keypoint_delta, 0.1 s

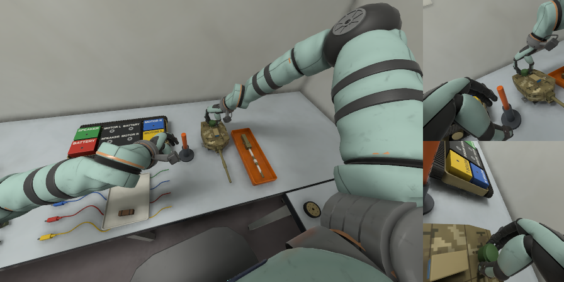R 32 459 464, 0 100 0, -82 0 57, 25, tips 12 19 104, 18 56 106, 3 55 105. L -87 371 246, 42 89 19, 27 8 -96, 47, tips 13 -10 104, 17 -69 105, 3 -69 105. Base. Head -22 43. Camera 1322, 5 79 61, 100 -6 0

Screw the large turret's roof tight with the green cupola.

R501500499486499505514499495t503515496i499487496m501493498 L500500500501500495499499504t500501500i500501500m500501500 B500500500
